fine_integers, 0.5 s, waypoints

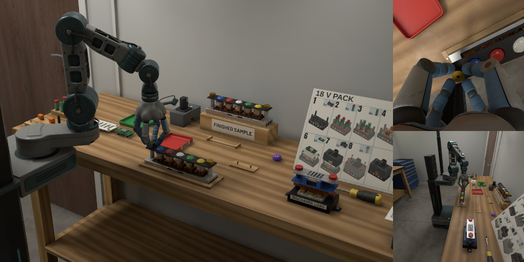R 320 -310 92, 0 0 -100, -95 -30 0, 26, tips 0 -22 157, 22 0 157, 0 22 157, -22 0 158. Base. Camera -1007 -1400 875, 76 51 -40, 56 -83 0
32039,-30996,9183,-25364,18525,31,2589,0,-2244,15719,2235,0,15718,0,2245,15663,-2228,0,15759,0,0,0

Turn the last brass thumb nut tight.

32041,-30987,9301,-31383,2243,23,2982,0,-2409,15720,2413,0,15716,0,2393,15762,-2407,0,15764,-4,0,-5
